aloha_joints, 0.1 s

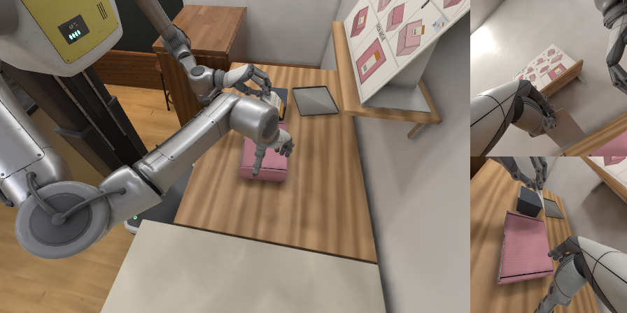R joints 47 38 -59 102 54 -65 5, 622 -81 955, -3 -16 -99, 49 86 -16, 104, tips 9 -10 133, 25 111 135, 7 112 136, -12 113 131. L joints 3 27 -47 106 -76 -57 96, 565 153 1011, 83 10 -55, -54 -6 -84, 0, tips 18 -44 133, 25 -57 135, 6 -59 134, -11 -54 131. Torso joints 874. Base. Camera 642 -453 1478, -18 56 -81, 96 27 -3
[0.060, 0.476, -0.826, 1.843, -1.327, -0.996, 1.670, 0.00, 0.018, -0.044, 0.133, 0.025, -0.057, 0.135, 0.006, -0.059, 0.134, -0.011, -0.054, 0.131, 0.818, 0.656, -1.023, 1.787, 0.938, -1.132, 0.090, 1.00, 0.009, -0.010, 0.133, 0.025, 0.111, 0.135, 0.007, 0.112, 0.136, -0.012, 0.113, 0.131, 0.874, 0.000, 0.000, 0.000]

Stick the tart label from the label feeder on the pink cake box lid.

[0.104, 0.357, -0.864, 1.758, -1.381, -1.034, 1.648, 0.00, 0.015, -0.047, 0.132, 0.024, -0.055, 0.134, 0.006, -0.059, 0.134, -0.011, -0.054, 0.131, 0.818, 0.655, -1.022, 1.787, 0.938, -1.132, 0.089, 1.00, 0.009, -0.010, 0.133, 0.025, 0.113, 0.135, 0.007, 0.112, 0.136, -0.012, 0.113, 0.131, 0.874, 0.000, 0.000, 0.000]
